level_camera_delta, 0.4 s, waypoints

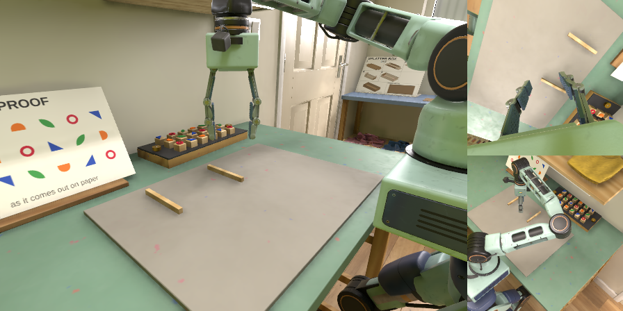R -4 149 548, 0 100 0, -100 0 -5, 70. Base. Camera 301, 0 36 93, 100 0 0

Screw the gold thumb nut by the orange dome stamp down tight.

done
